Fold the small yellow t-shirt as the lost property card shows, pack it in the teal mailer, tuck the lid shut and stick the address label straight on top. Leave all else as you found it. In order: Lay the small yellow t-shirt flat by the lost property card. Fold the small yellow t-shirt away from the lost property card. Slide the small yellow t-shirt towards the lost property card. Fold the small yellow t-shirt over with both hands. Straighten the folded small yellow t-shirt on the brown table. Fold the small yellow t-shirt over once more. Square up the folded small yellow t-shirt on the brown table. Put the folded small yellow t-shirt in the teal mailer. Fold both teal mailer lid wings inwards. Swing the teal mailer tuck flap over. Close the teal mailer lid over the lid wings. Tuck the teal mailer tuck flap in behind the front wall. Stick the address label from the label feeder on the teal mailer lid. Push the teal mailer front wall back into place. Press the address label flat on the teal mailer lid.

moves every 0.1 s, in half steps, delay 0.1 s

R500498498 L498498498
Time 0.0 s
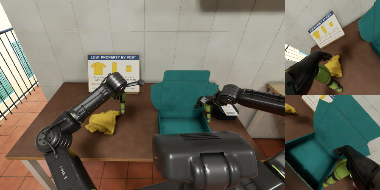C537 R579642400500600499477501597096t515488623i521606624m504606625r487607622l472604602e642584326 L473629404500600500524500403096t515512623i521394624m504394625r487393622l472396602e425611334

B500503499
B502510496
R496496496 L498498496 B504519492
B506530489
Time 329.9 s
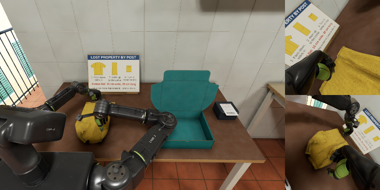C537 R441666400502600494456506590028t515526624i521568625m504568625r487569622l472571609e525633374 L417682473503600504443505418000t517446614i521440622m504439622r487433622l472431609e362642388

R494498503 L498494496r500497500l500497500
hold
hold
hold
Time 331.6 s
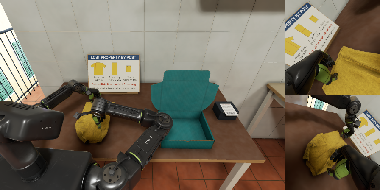C537 R438667403502600495455506589028t515526624i521568625m504568625r487569622l472571609e522634372 L415680473503600504441505419028t515474624i521432625m504432626r487431622l472429609e351645395

R481498490500490500500 L458498483500490500500 B506507477
R481498492500490500500 L458498483498490500500 B506507476
R479498490500492500500 L456498481498490500500 B506507476
R479498488500492500500 L458496481500490500500 B506507476
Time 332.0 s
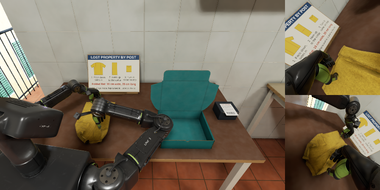C537 R438667403502600495455505589028t515526624i521568625m504568625r487569622l472571609e522634370 L415681473503600504442505419028t515474624i521432625m504432626r487431622l472429609e346646400

R481498490500490500500 L458498483500492500500 B506507476
R481498490500490500500 L458498483500492500500e460494488 B506507477
R483498490500492500500 L460498484500492500500e460496486 B506507478
R483498492500492500500 L462498484500492500500 B505506479
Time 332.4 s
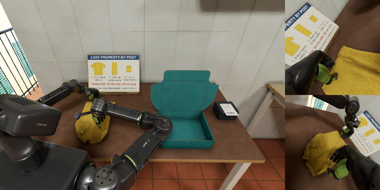C537 R438666403503600495455505589028t515526624i521568625m504568625r487569622l472571609e521634368 L415680473503600504441505419028t515474624i521432625m504432626r487431622l472429609e341647405

R483498492500492500500 L464498484498492500500 B505506479
R485498492500492500500 L468496485500492500500 B505506481
R487498491500492500500 L472498487500494500500 B504505483
R487498493500494502500 L473500489500494500500 B503504485
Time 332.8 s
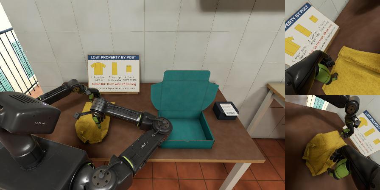C537 R438666403503600495456506589028t515526624i521568625m504568625r487569622l472571609e520634366 L415680473503600504441505419028t515474624i521432625m504432626r487431622l472429609e337647410

R491498493500496502500 L477496489500494500500 B503504487
R493498493500496500500 L483496490500496500500 B503503489
R493498495 L485498494500496500500 B502503491
R496498496500498500500 L491498495 B502502494
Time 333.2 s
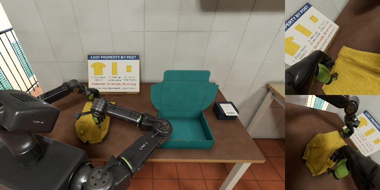C537 R438666403502600495456505589028t515526624i521568625m504568625r487569622l472571609e520634364 L415680473504600504441505419028t515474624i521432625m504432626r487431622l472429609e335647413

L493498495 B501501496
L498498496
hold
hold
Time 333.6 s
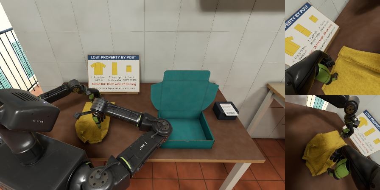C537 R438666403502600495456506590028t515526624i521568625m504568625r487569622l472571609e520634364 L415681473504600504441505419028t515474624i521432625m504432626r487431622l472429609e335647414

hold
hold
R492502505 L494498501500508500500
R483506512502498500500 L486496502500516500500
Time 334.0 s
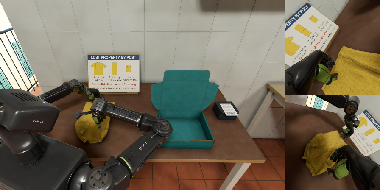C537 R438667403502600495456506590028t515526624i521568625m504568625r487569622l472571609e520634364 L415680473504600504440505420028t515474624i521432625m504432626r487431622l472429609e335647414

R472510519502496502500 L478496504502522500500
R466512524502494502500 L477496507502526500500
R463514526502494502500 L473496507500530500500
R461516529502494502500 L471496507500534500500
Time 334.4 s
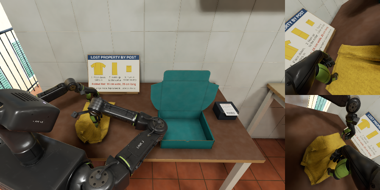C537 R433669407502600496453505588028t515526624i521568625m504568625r487569622l472571609e516636367 L411680474504600504429505430028t515474624i521432625m504432626r487431622l472429609e332647412

R459518529502496502500 L469496508500534500500
R459516531504496502500 L469494508500534500500
R459516531504494502500 L469494508500536500500
R459516529502494502500 L471496507502536500500
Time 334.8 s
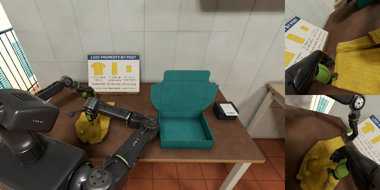C537 R424673414501600497450503587028t515526624i521568625m504568625r487569622l472571609e508638372 L404680476505600502414505449028t515474624i521432625m504432626r487431622l472429609e330646412

R459516529502494502500 L471496507502534500500
R461514529504494502500 L471496507502534502500
R465514526 L475494507500532500500
R468512522502496502500 L478494504500528500500
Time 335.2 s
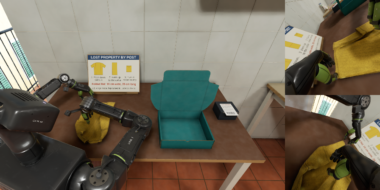C537 R414677421501600499446501584028t515526624i521568625m504568625r487569622l472571609e499641376 L398680478505600501404505473028t515475624i521432625m504432626r487431622l472429609e332646413

R476510517 L482496502500522500500
R483506512502498500500 L488498501500516500500
R492502505 L494496499
R498498500 L498496498502502502500
